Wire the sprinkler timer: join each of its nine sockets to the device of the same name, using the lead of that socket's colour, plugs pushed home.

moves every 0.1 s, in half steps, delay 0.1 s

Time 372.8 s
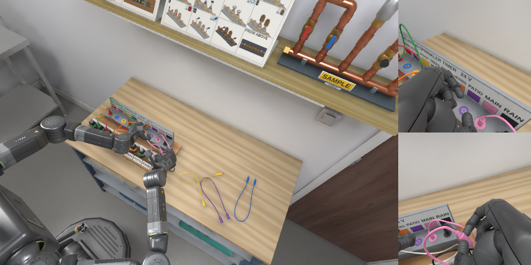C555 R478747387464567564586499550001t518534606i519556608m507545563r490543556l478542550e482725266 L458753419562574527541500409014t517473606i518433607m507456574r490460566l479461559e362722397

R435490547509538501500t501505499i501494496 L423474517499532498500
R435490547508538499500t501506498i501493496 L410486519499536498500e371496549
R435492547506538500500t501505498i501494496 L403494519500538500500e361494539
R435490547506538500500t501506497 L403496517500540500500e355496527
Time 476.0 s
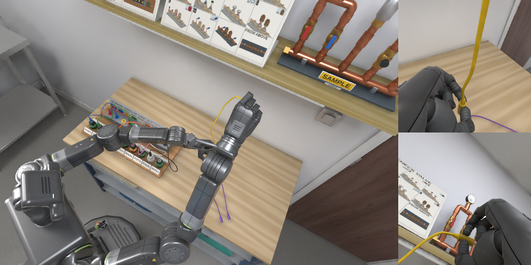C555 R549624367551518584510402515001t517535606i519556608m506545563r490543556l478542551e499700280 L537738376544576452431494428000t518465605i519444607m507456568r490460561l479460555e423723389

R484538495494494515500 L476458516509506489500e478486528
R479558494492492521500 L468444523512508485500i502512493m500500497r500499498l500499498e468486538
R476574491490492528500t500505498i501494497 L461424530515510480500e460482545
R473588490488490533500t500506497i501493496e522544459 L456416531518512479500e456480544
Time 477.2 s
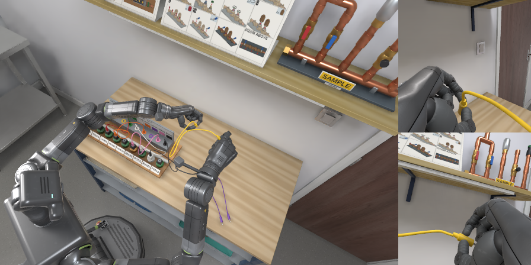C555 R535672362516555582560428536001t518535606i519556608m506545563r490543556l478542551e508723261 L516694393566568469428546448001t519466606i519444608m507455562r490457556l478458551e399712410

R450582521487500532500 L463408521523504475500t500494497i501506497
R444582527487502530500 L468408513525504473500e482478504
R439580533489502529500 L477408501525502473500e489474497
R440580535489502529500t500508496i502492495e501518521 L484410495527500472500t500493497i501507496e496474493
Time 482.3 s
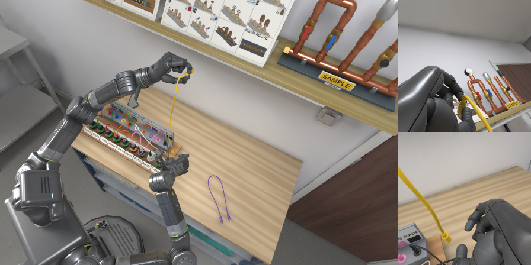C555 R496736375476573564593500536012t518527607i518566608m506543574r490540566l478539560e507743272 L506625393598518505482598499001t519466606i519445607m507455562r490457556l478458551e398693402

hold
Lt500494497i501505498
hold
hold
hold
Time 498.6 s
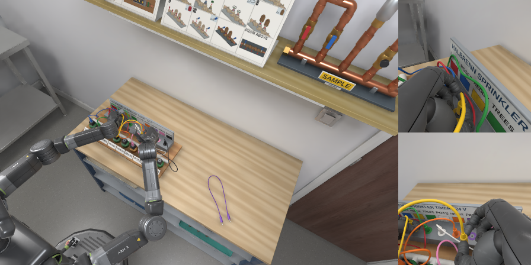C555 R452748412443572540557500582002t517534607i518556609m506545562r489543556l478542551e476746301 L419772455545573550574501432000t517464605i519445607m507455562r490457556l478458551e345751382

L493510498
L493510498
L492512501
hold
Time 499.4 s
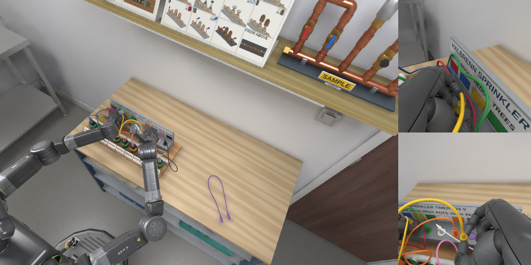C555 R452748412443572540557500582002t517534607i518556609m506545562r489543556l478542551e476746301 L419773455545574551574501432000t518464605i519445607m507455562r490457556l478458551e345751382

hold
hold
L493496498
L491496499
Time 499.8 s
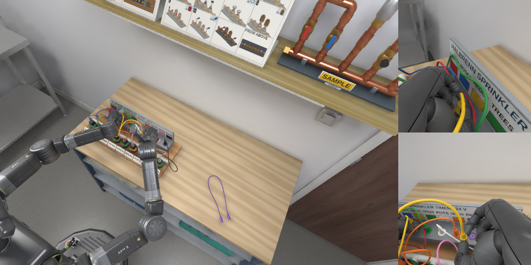C555 R452748412443572540557500582002t517534607i518556609m506545562r489543556l478542551e476746301 L419772455545573550573501432000t517464605i519445607m507455562r490457556l478458551e345751382

L491500499499498496500
L493504498
L493508498
L493508498
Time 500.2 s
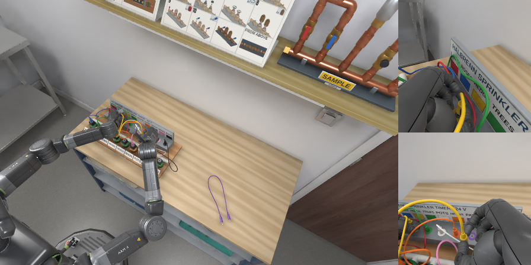C555 R452748412443572540557500582002t517534607i518556609m506545562r489543556l478542551e476746301 L419772455546573550574500432000t517464605i519445607m507455562r490457556l478458551e344751383

L494508500
L494508500
hold
hold
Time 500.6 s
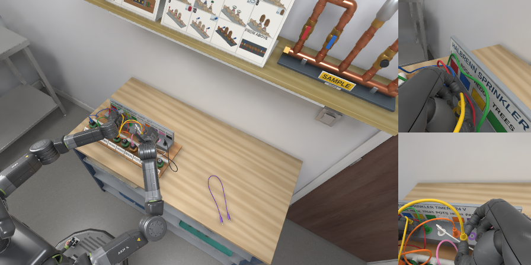C555 R452748412443572540557500582002t517534607i518556609m506545562r489543556l478542551e476746301 L419773455546573551574500432000t517464605i519445607m507455562r490457556l478458551e344751382

L495498497
L497490497499500498500
hold
L495494497
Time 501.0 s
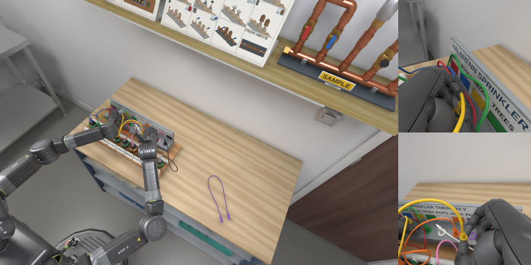C555 R452748412443572540557500582002t517534607i518556609m506545562r489543556l478542551e476746301 L419772455546573550574501432000t517464605i519445608m507455562r490457556l478458551e344751382

hold
hold
hold
L494502500
L491504503
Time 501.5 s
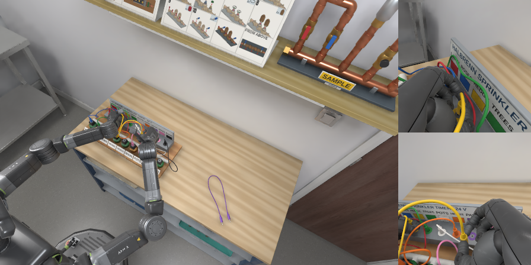C555 R452748412443572540557500582002t517534607i518556609m506545562r489543556l478542551e476746301 L419772455546573550573500432000t517464605i519445607m507455562r490457556l478458551e344751383

L491508503
L492510501
L494510500
L494510500
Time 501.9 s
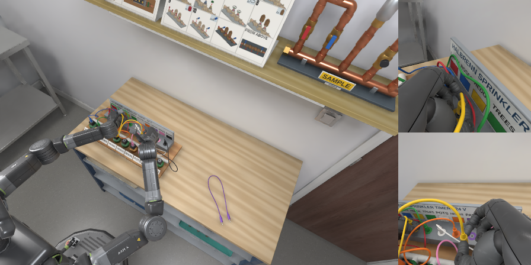C555 R452748412443572540557500582002t517534607i518556609m506545562r489543556l478542551e476746301 L419773455547573550573500432000t517464605i519445608m507455562r490457556l478458551e343751383

L494512500
hold
L492510501
hold
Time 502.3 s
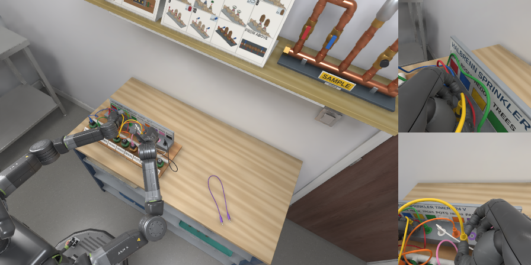C555 R452748412443572540557500582002t517534607i518556609m506545562r489543556l478542551e476746301 L419773455546573551573501432000t517464605i519445607m507455562r490457556l478458551e344752382

hold
L495498497
L497490497499500498500
L497490497
hold
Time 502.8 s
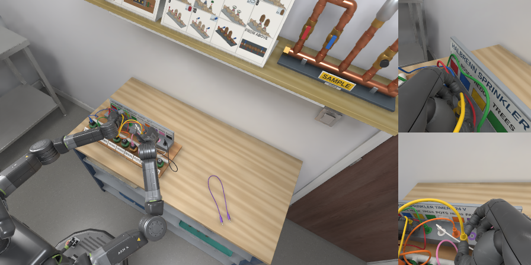C555 R452748412443572540557500582002t517534607i518556609m506545562r489543556l478542551e476746301 L419773455546573550573501432000t517464605i519445608m507455562r490457556l478458551e344751382

hold
hold
hold
R503498495 L496498499499494498500
R508498491 L495498497499488498500
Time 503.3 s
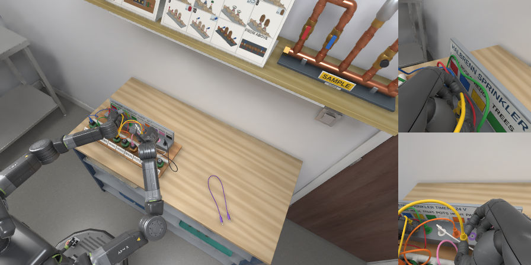C555 R452748412443572540557500582002t517534607i518556609m506545562r489543556l478542551e476746301 L419772455547573550573501432000t517464605i519445608m507455562r490457556l478458551e344751383

R511498490 L495498497499480498500
R513498489 L493498498499474498500
R511498490 L491496499499472498500
R510498491500498500500 L491496499497472499500
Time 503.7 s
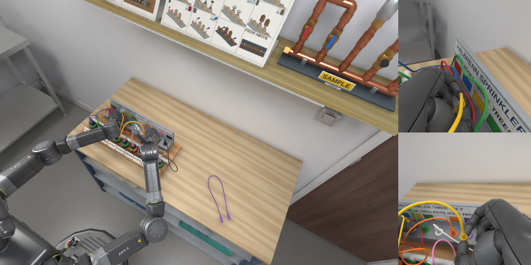C555 R454748411443572540557500582002t517534607i518556609m506545562r489543556l478542551e478746299 L419772455541573555580500440000t517464605i519445607m507455562r490457556l478458551e349750381

R504496494 L492496501499476498500
L496496501499482498500t501492497i501508496
Lt501495498i501506497
hold
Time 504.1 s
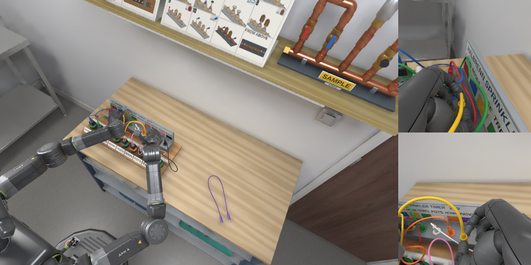C555 R456748410443572539556500583002t517534607i518556609m506545562r489543556l478542551e478746298 L418772456532573560589498455000t517464605i519445608m507455562r490457556l478458551e357747377

hold
hold
hold
L497500497
L497504497
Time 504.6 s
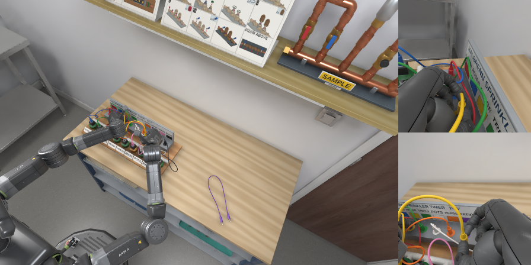C555 R456748410443572539556500583002t517534607i518556609m506545562r489543556l478542551e478746298 L418772456531573561590498456000t517465606i519445608m507455562r490457556l478458551e357746377

L497508499
L497508499501500502500
L497506499
L497504499
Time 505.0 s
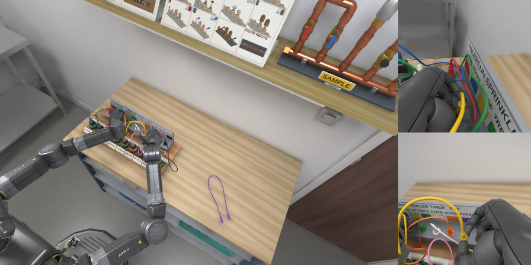C555 R456748410443572539556500583002t517534607i518556609m506545562r489543556l478542551e478746298 L418774456531573561590499456000t517465606i519445608m507455562r490457556l478458551e358747376

L497506499t500493498
L497506499t501492497i502508496
Lt501491496i502509495
Lt501489495i502510494
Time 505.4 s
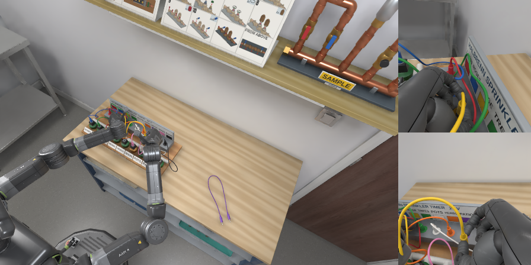C555 R456748409443572539556500583002t517534607i518556609m506545562r489543556l478542551e478746298 L418774456531573561590499455000t518465606i520445608m507455562r490457556l478458551e358747376

Lt501489495i501511494
Lt501488495i500512493
Lt501491496
Li501509495
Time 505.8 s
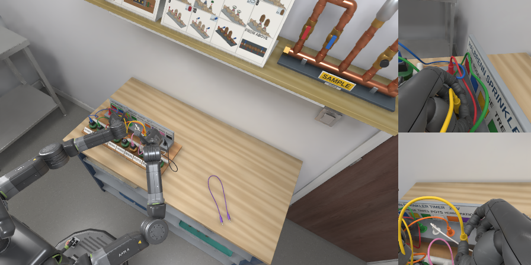C555 R456748410443572539556500583002t517534607i518556609m506545562r489543556l478542551e478746298 L418775456531573561590499456000t518460604i521450606m507455562r490457556l478458551e358748376

L495496497
R497498499 L495488497t501490495
L497482497t501492496i501508495
L497484499t501493497i501507496
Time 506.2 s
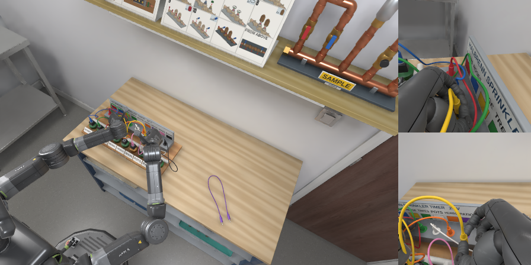C555 R456748410443572539556500583002t517534607i518556609m506545562r489543556l478542551e478746298 L418774455531573561590499456000t517460605i519450607m507455562r490457556l478458551e358748376

L497492499
Lt501491496i500508495
Lt502490495i500509494
Lt502488494i500510493
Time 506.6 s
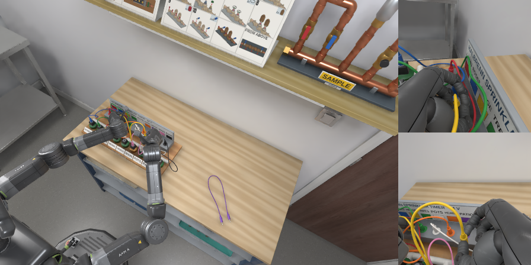C555 R456748410443572539556500583002t517534607i518556609m506545562r489543556l478542551e478746298 L418772456531573561590499456000t517459605i521450607m507455562r490457556l478458551e358747376

hold
Li502511493
Li502511492
hold
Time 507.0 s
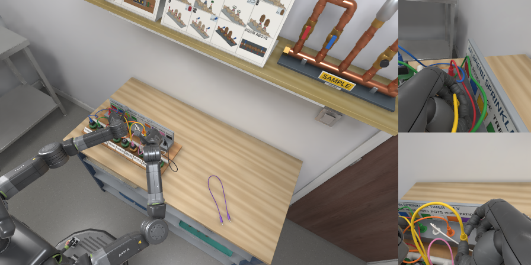C555 R456748410443572539556500583002t517534607i518556609m506545562r489543556l478542551e478746298 L418772456531573561590499456000t516459605i520450608m507455562r490457556l478458551e358747376

R497494499 L497496499i502512492
R497484499503498497500 L497492499
R496468499509498495500 L497484499
R495448497515496493500 L495474497t503488493
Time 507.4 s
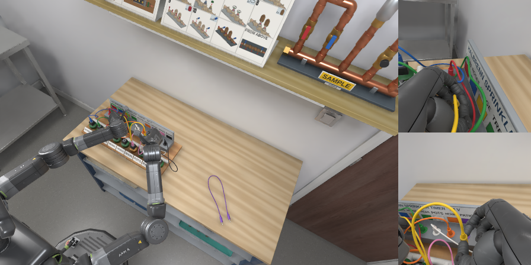C555 R456746410443572540556498583002t517534607i518556609m506545562r489543556l478542551e478746298 L418772456531573561590499456000t516459606i520450608m507455562r490457556l478458551e358746376

R492430496520494489500 L495464497
R493414498525492486500 L495454497
R493404498526492483500 L497446499
R491400499526494483500 L497438499500502500500
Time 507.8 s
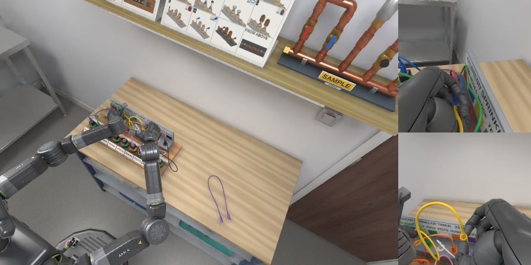C555 R456732410447570548551481584002t517534607i518556609m506545562r489543556l478542551e479743298 L418764455531573561590499455000t516459606i520450608m507455562r490457556l478458551e358743377

R491398499528496482500e500464506 L497428499500504500500
R491400499527496480500 L495420497500512500500
R492400496529496480500 L498418494500518500500
R491400497527498480500 L501428485500526500500
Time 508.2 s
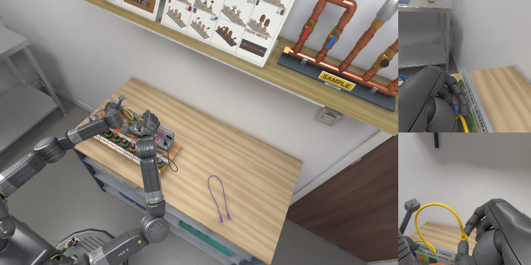C555 R455711410455567559544459580002t517534607i518556609m506545562r489543556l478542551e479736299 L418749455534573559587499450000t516459606i520450608m507455562r490457556l478458551e357737378

R491400499527498480500 L507444470500534500500e458492525
R491396499527500480500 L515460455500538500500
R491400497527502479500 L521476443500538500500
R492400496529502478500t502511495i503486490 L526488432500538500500
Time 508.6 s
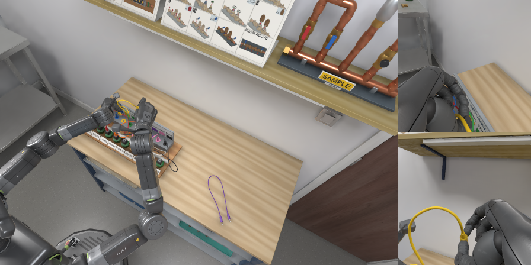C555 R454690410464560571536439570002t517534607i518556609m506545562r489543556l478542551e478729301 L421739448547573549573500431000t516459606i520450608m507455562r490457556l478458551e349735382

R492402496529502478500e489460510 L529494427500540500500
R492400496527504479500e486456509 L528494425500540500500
R492398496527506479500e483454512 L528492425499538498500
R491400497527506479500 L528492425499538498500
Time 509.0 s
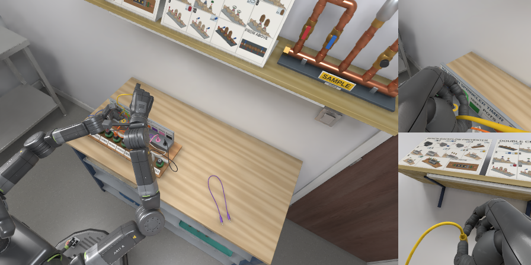C555 R453669410474550582526421556002t518534607i519556608m506545562r489543556l478542551e475721303 L428738433558573535551500414000t516459606i520450608m507455562r490457556l478458551e343739385

R491402499527506479500 L531496427500540500500e488514502
R492398496527508479500 L531492427500540500500e490506501
R490400495527510479500 L528494425500538500500
R492402496527510479500 L530496425500538500500
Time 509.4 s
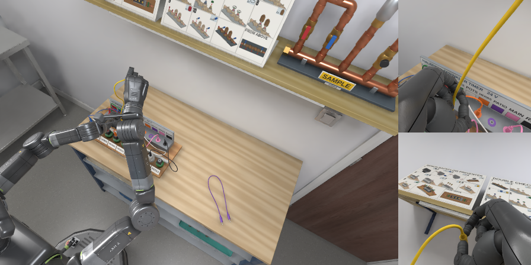C555 R452648411486537592515409539002t518534607i519556608m506545562r489543556l478542551e471711305 L434737417566573517525500403000t516459606i520450608m507455562r490457556l478458551e341742385

R492402496527510480500 L529492429500538500500
R492414496523510482500 L525494437500534500500
R493428498518510486500 L522496446499528498500
R495448497513508489500 L515496461499520498500
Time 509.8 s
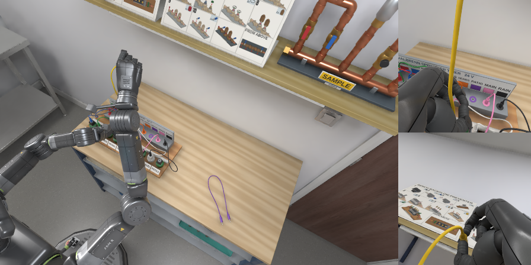C555 R452629411496523597503403523002t518534607i519556608m506545562r489543556l478542551e464702308 L440736402568573500500500400000t516459606i520450608m507455562r490457556l478458551e341744385

R495468497508504493500 L509494476500512500500
R497484497506502498500 L503496489500506500500
Lt502492496i501507495m500499499r499499499l500500499
Lt502497498i501502497m500499498r500499498l500499498
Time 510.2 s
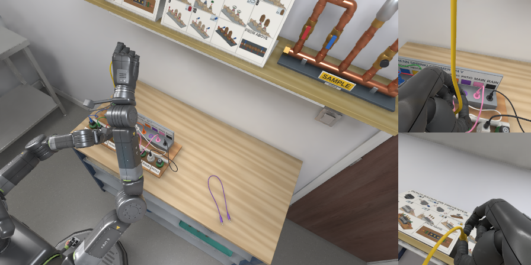C555 R452623410500517598500402517002t518534607i519556608m506545562r489543556l478542551e460698309 L442736397568573495492500400000t516459606i520450608m507455562r490457556l478458551e342745384

Lt501500499i500500499m499500500r500499499l501500500
Lm500501503r500501502l501501502
L497498499i500501499m500501505r500501504l501502504
Li500501499m500501505r500501504
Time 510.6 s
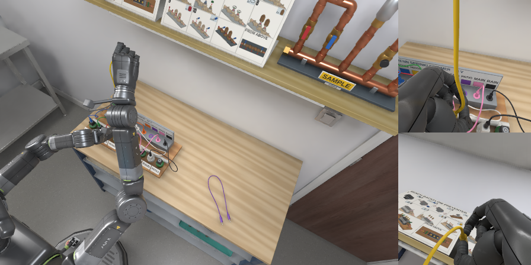C555 R451623410500517599500401517002t518534607i519556608m506545562r489543556l478542551e460698309 L442736398568573495492500400000t517460605i520449608m506455563r490457556l478458551e342745384

Lr500501503l501501502
Lm500501502
Ll500500501
R497498497 Lm500500501l500500501
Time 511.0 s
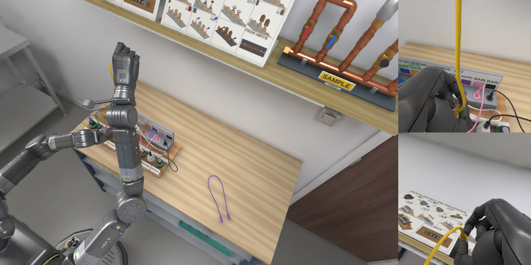C555 R452623411500517599500401517002t518534607i519556608m506545562r489543556l478542551e460698309 L442736398568573495492500400000t517460605i520449607m506456567r490459560l479460554e342745384

hold
hold
Lt501501500i500499500m500500501r500500501l501500501
Lt500507503i499491501m500500504r500501503l500500502
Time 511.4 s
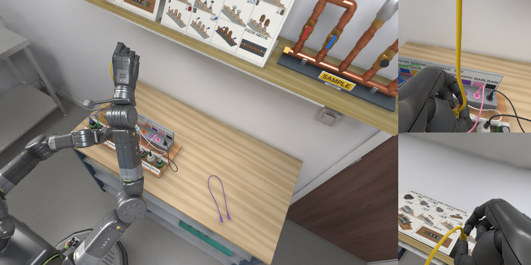C555 R452623410500517599500401517002t518534607i519556608m506545562r489543556l478542551e460698309 L442736398568573495492500400000t517460605i520449607m506456568r490459560l478460555e342745384

Lt500512502i498485501m500500506r500501505
Lt500512502i498486500r500501505l500500502
Lm500500503r500500502l500500502
Lt500503499r500500501
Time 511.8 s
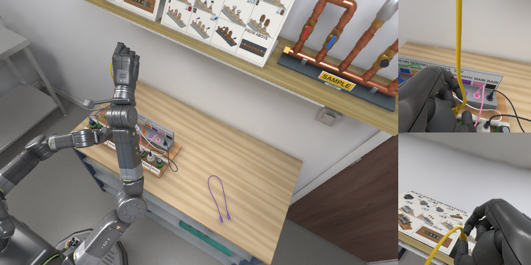C555 R452623410500517599500401517002t518534607i519556608m506545562r489543556l478542551e461699309 L442736398568573495492500400012t517472607i518434608m506456574r490460565l478460557e342745384

hold
Lt500499499i500501500l500501501
L493498498
L487498500
L479498501l501500501
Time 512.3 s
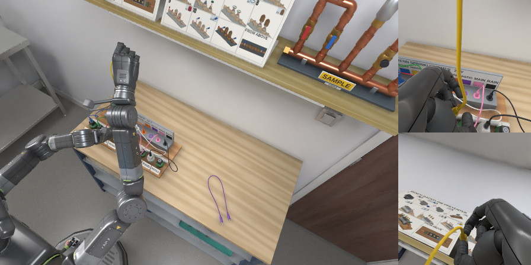C555 R452623410500517599500401517002t518534607i519556608m506545562r489543556l478542551e460698309 L442736398568573495492500400013t517473606i518433608m506456574r490460566l478461559e342745385

L475498500l501500501e479498507
L472498499
L473496501
L475498500
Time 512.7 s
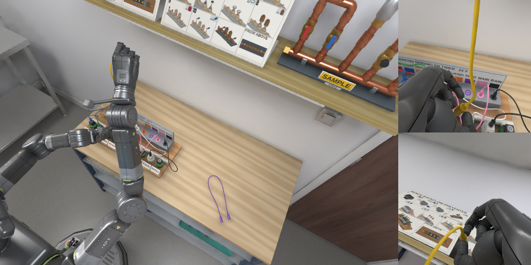C555 R451623410500517599500401517002t518534607i519556608m506545562r489543556l478542551e460698309 L438736398568573495492500400012t517472606i518433608m506456574r490460566l479461560e338746386

L479498501
L487498500
hold
hold
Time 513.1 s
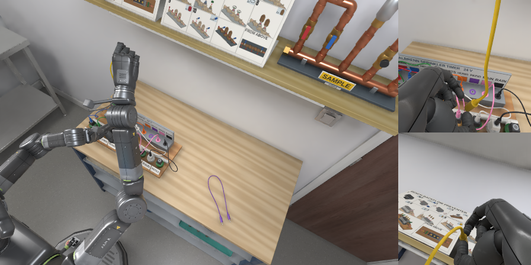C555 R451623411500517599500401517002t518534607i519556608m506545562r489543556l478542551e461698309 L434736398568573495492500400012t517472606i518433608m506456574r490460566l479461560e335747387

hold
hold
hold
hold
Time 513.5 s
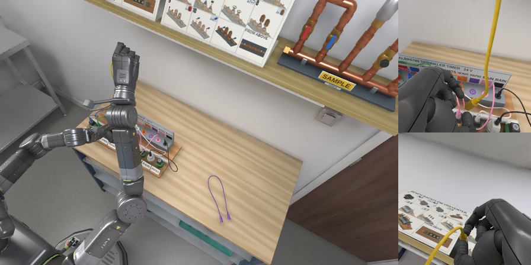C555 R452623410500517599500401517002t518534607i519556608m506545562r489543556l478542551e461698309 L433736398568573495492500400012t517472606i518433608m506456574r490460566l479461560e335747387

L501496497
hold
L499498498
hold
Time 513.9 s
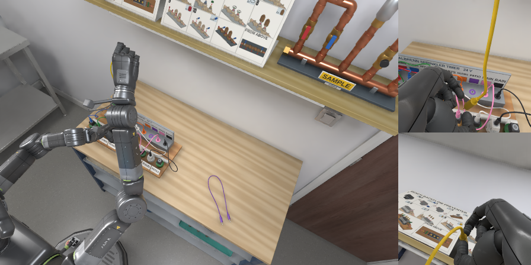C555 R451623410500517599500401517002t518534607i519556608m506545562r489543556l478542551e461698309 L434736398568573495492500400012t517472606i518433608m506456574r490460566l479461560e335746387

hold
L497498497503500503500
L497496497509498508500
L497494497517498513500
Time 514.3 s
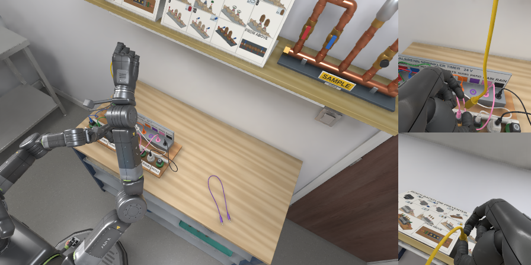C555 R451623411500517599500401517002t518534607i519556608m506545562r489543556l478542551e461698309 L434736398567574496492502400012t517472606i518433608m506456574r490460566l479461560e335746387

L499496496521496520500
L499494496525496523500
L497496497523496526500
L495496497520496523500
